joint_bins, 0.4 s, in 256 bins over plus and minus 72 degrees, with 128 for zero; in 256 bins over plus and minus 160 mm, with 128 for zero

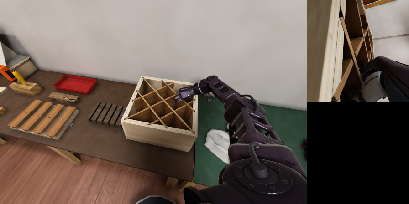R joints 46 52 -50 40 129 -70 -146, 539 -380 176, 59 13 -80, -9 99 9, 12, tips 12 26 104, 20 50 106, 5 52 105, -8 34 49, -17 32 46. Torso joints 826. Base. Head -24 49. Camera 122 -34 746, 60 -27 -76, -41 -91 0

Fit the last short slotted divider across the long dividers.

123 145 131 161 129 137 148 91 129 127 128 128 129 128 128 129 128 128 128 132 128 128 130 128 128 128 128 128 128
